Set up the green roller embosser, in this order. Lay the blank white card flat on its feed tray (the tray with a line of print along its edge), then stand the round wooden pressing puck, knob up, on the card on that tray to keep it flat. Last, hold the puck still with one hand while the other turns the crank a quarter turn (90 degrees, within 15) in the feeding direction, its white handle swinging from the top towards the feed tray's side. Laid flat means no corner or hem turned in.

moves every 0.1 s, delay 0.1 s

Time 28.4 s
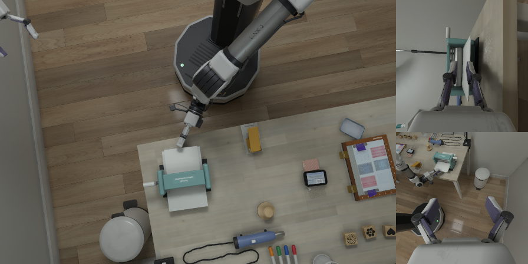C584 R370701331542562434413507452096e390620415 L480797268458509410498599510020e509714313

L510490512503494506500
L523484511505489512500
L536481504507485516500
L547482493508483519500
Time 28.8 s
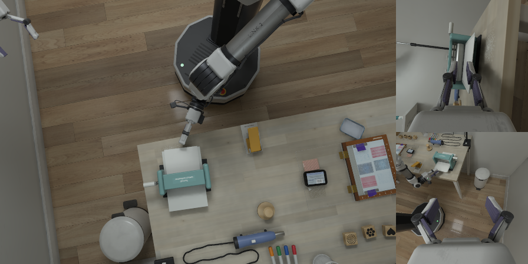C584 R370701331542562434413508452096e390620415 L484793271464509407489598514020e506710313

L553484484508482519500
L556485479508481519500
L556485479508481520503
L555486477508481520500
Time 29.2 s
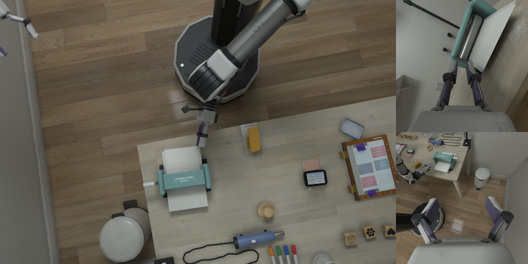C584 R370701331542562434413507452096e390620415 L504787267484514402461590520020e507702307

L554488474508480520506
L552490470508480520500
L550492467509480520507
L548493463509481520500
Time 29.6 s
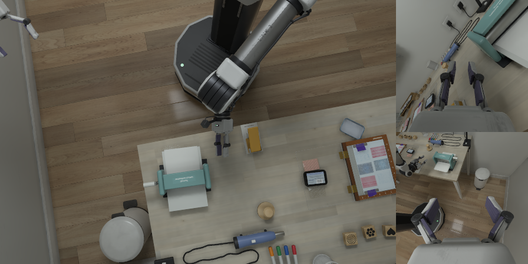C584 R370701331542562434413507452096e390620415 L525782256503524403434573516027e514693296

L544495461509481520509
L542497459509481520500
L539499456509481520510
L537500455509482519500
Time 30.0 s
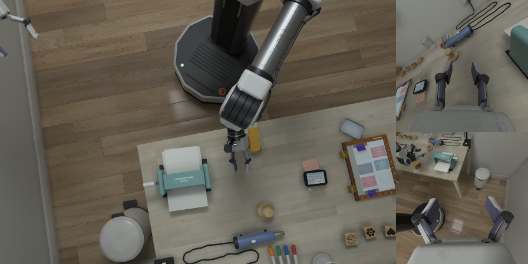C584 R370701330542562434413507452096e390620415 L543781241519539410413550503043e529681284

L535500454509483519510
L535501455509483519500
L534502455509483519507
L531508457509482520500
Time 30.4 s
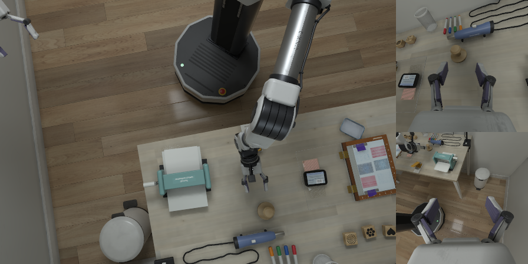C584 R370701330542562434413507452096e390620415 L557782222528556422405526485061e547674276

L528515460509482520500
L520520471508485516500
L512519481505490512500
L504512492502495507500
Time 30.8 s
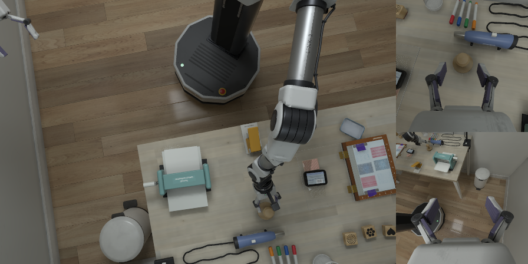C584 R370700330542562434413507452096e390620415 L568787205529572436407504463067e558677274

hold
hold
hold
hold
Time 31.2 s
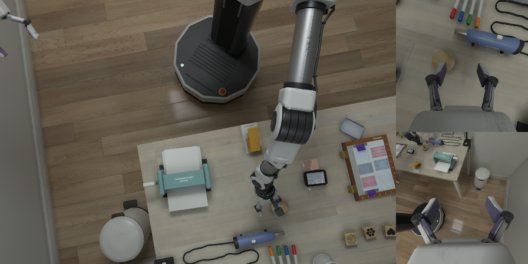C584 R370700330542562434413507452096e390620415 L569790203527574439409499459067e559681274

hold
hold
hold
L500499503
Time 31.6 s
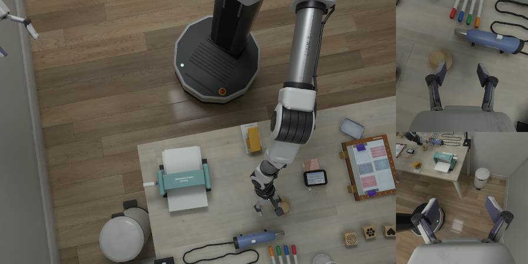C584 R370701330542562434413507452096e390620415 L569791203527574439409500459067e559681274

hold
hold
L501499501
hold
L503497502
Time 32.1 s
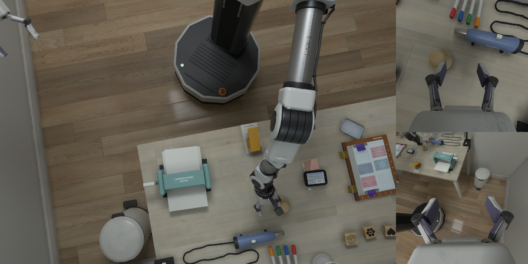C584 R370700330542562434413507452096e390620415 L569791203527574439409500459067e559681274

L506493503
L513488504
L520484506
L527488508
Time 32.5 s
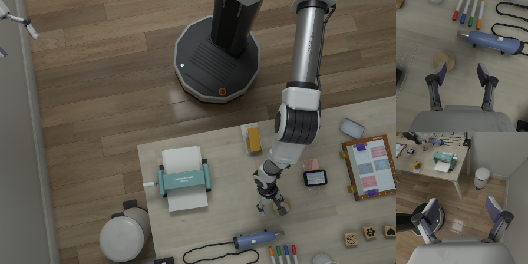C584 R370701330542562434413507452096e390620415 L573787204527574439409500459067e563676273

L532499509
L530510509
L522514506
L513511504501500499500
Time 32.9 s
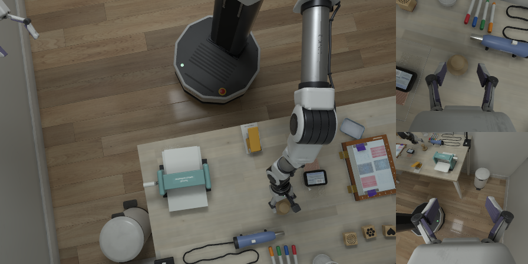C584 R370700331542562434413507452096e390620415 L584788207527574439409499459067e570675273

L505505503
hold
hold
hold
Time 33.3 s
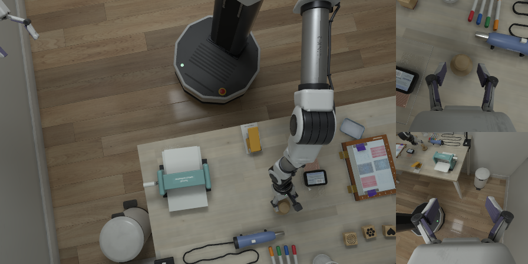C584 R370701330542562434413507452096e390620415 L586791207528575440409501459067e571678273

L501499501
hold
hold
L501499500
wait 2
